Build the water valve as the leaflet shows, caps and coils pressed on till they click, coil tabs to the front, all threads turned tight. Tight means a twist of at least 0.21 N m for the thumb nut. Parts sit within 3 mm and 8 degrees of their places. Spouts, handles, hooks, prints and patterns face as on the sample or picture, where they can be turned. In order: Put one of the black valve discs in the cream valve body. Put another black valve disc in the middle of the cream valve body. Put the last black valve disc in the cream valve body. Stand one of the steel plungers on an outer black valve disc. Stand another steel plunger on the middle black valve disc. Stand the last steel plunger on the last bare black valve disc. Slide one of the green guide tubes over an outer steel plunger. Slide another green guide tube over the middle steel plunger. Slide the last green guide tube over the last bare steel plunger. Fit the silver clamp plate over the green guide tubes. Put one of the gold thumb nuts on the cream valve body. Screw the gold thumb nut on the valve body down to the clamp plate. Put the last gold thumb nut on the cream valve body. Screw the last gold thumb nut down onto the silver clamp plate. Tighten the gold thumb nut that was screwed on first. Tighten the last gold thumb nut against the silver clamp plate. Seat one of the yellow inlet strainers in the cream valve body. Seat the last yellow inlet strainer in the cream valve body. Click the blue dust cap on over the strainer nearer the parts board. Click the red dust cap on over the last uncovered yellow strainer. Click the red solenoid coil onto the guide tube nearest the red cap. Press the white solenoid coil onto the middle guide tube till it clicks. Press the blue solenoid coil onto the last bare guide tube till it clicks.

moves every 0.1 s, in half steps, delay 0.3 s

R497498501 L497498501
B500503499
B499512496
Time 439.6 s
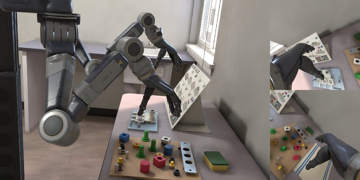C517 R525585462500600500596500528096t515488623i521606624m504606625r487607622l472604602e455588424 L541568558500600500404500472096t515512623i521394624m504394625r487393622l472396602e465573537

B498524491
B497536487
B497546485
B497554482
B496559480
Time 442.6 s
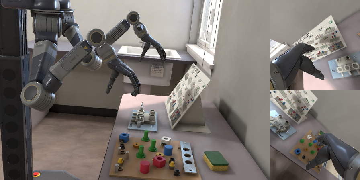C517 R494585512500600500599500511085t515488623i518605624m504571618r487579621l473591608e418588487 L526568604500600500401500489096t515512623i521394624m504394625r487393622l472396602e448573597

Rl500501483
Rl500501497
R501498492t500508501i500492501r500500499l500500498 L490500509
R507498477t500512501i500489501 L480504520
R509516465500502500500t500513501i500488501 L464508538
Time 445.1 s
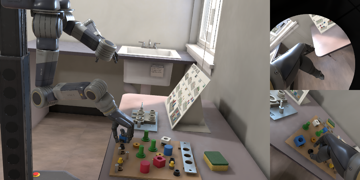C517 R498633502500600500600500510015t515526625i515568626m507544575r490540566l479539560e410604534 L459587675500600500401500489096t515512623i521394624m504394625r487393622l472396602e465560611

R498500499 L434516569e495462633
L445512556e487470604
L460508538e487474570
L477504521e490480539
L491500507e498488512
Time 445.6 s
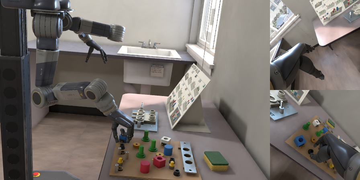C517 R498633502500600500600500510015t515526625i515568626m507544575r490540566l479539560e410604534 L440592694500600500401500489096t515512623i521394624m504394625r487393622l472396602e475541651

L496500500
hold
hold
hold
hold
R498498499 L498498499
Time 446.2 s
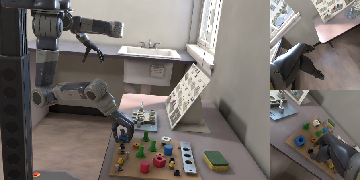C517 R498633502500600500600500510015t515526625i515568626m507544575r490540566l479539560e410604534 L436593699500600500401500489096t515512623i521394624m504394625r487393622l472396602e472537662

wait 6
R499508497
R498516495
R497520497
R499518497
R498512499
hold
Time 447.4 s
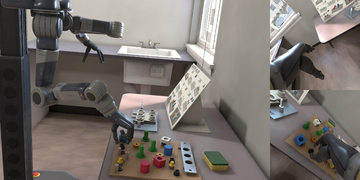C517 R497634501500600500600500510015t515526625i515568626m507544575r490540566l479539560e409604535 L436593699500600500401500489096t515512623i521394624m504394625r487393622l472396602e472537662

hold
Rt500506500i500495500
Rt500507500i500494500
Rt500506500i501494500
Rt500506500i501493500
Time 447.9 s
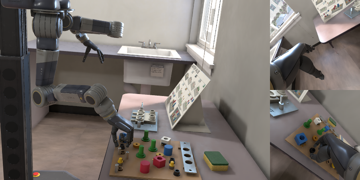C517 R497637501500600500600500510015t515526625i515568626m507544575r490540566l479539560e409604536 L436593699500600500401500489096t515512623i521394624m504394625r487393622l472396602e472537662

Rt500502499i500497499
Rt500505498i500494498m500500499r500500499l500500499
Rt500508497i501492497m500500497r500500497l500500497
Ri501493498l501500497
Rt501508498i501493498m500500497r500500497
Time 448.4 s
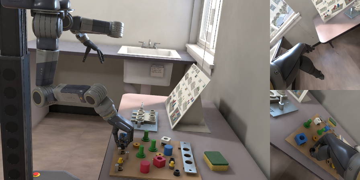C517 R497637501500600500600500510006t515532625i515562626m507544575r490540566l479539560e409604536 L436593699500600500401500489096t515512623i521394624m504394625r487393622l472396602e472537662

Rm500500497r500500497l501501498
Rm500500497l500500498
R500496500m500500497r500500497l500500498
R500482500m500500497l500500498
R500464506
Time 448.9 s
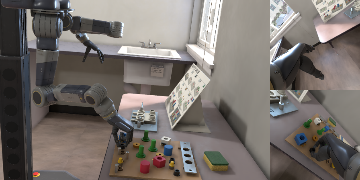C517 R497637501500600500600500510005t515533624i515561625m507544570r490540561l479540556e409604536 L436593699500600500401500489096t515512623i521394624m504394625r487393622l472396602e472537662

R504446523500498500500m500500497r499501499l500501499
R510434542500496500500
R516440566500494500500
R520452582500492500500r500501499l500501499
R523468594500492500500
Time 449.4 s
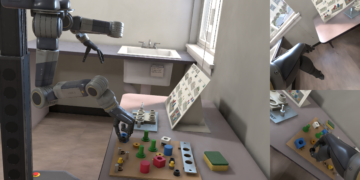C517 R499628505500600500599500511005t515533624i515561625m507544566r490540559l479540553e410604533 L436593699500600500401500489096t515512623i521394624m504394625r487393622l472396602e472537662

R522480596500494500500
R524490596503494499500
R524496596503494499500
R523500598500496500500
R525504599501496498500
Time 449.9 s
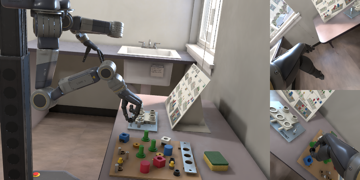C517 R505618529500600499599500517005t515533624i515561625m507544565r490541558l478541552e412604526 L436593699500600500401500489096t515512623i521394624m504394625r487393622l472396602e472537662

R526510597501494498500
R523516594500494500500e564484471
R521524587503492499500e558486483
R518534573503492499500
R510536547
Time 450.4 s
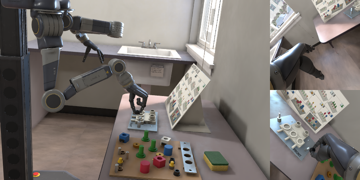C517 R512619556500600499597500522005t515533624i515561625m507544565r490541558l478541552e423601516 L436593699500600500401500489096t515512623i521394624m504394625r487393622l472396602e472537662

R503530520
R499518504
hold
hold
hold
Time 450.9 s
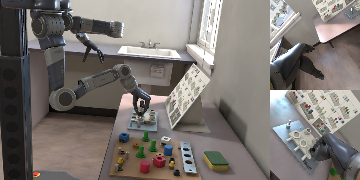C517 R516628570500600500596500526005t515533624i515561625m507544565r490541558l478541552e433599515 L436593699500600500401500489096t515512623i521394624m504394625r487393622l472396602e472537662

R498498499
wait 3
R499500497
R497504497501500496500
R494506498
R496506499
R498506499
